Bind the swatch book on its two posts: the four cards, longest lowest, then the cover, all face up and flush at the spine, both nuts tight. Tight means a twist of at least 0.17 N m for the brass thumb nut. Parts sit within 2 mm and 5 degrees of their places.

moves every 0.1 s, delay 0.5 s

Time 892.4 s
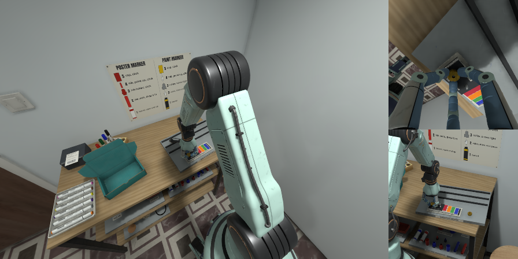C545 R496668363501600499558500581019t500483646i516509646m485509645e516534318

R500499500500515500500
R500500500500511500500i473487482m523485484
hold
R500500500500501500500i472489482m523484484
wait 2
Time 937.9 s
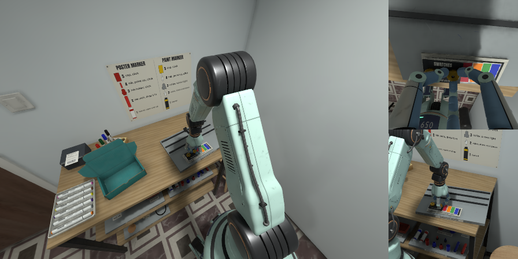C545 R505668370501600499599500517021t500481646i516509646m484509646e520535321

R500500500501520500500
R500500499500515500500
hold
hold
R500500500500510500500i489498495m507491495
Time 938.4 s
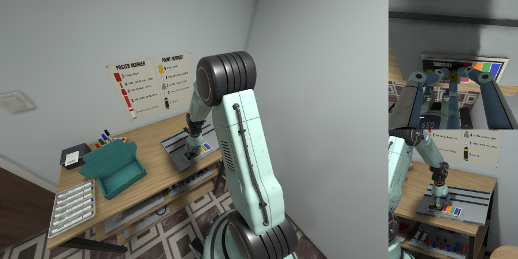C545 R505668370501600499599500514020t500482646i515508646m485509646e520535321

R500500500500517500500
R500500500500512500500
hold
hold
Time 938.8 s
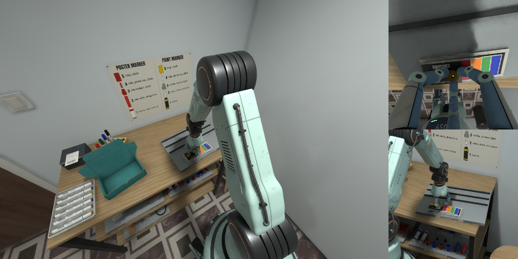C545 R505668369500600499600500496020t500482646i516508646m485510646e520535321

hold
hold
R500499500500499500500t500504499i494499498m504495498
R500499500500495500500t500501500i499500500m501500500
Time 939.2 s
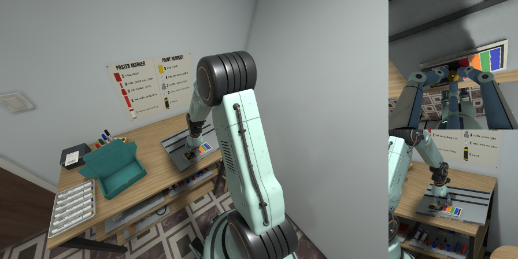C545 R505668370500600499598499480020t500482646i516508646m485509646e520535321

R499500500500486500500t500498500i502501500m498501500
R499500499500478500500t500497500i502501500m498501500
R500500499500475500500
R500500500500476500500t500499500
hold
R500501500500498500500i501501500m499501500
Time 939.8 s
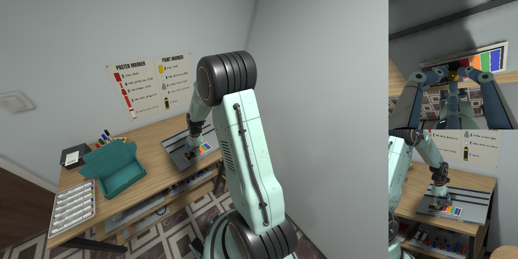C545 R505668370500600499599499487022t500481646i517508646m484510646e520535321

R500501500500502500500t500499500m498501500
R500500500i502502500
hold
Rt500499500m499500500
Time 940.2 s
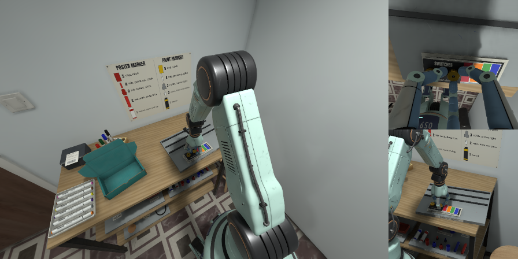C545 R505668369501600499598500520026t500478646i518509646m482511646e520535321

hold
hold
Rt500504500i496498500m504498500
hold
Rm504498500
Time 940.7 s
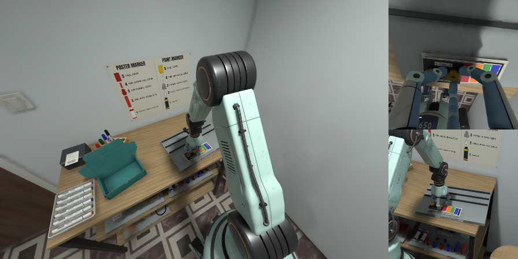C545 R505668369501600499598500519030t500477646i520511646m481512646e520535321

Rt500504500i496498500m504498500
Ri500501500m499500500
Rt500502499i496498498m504497498
Rt500510495i485492492m515491492
Rt500518490i476486484m525486484
Rt500520489i474485482m527485481
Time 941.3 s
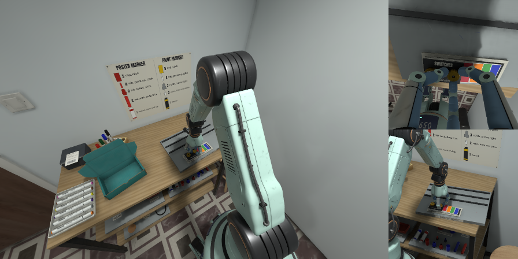C545 R505668369501600499598500519022t500481646i517509647m484510647e520535321

Rm526485482
hold
hold
R500500500500509500500
R500500500500516500500
R500500500500512500500
Ri473488483m523484483
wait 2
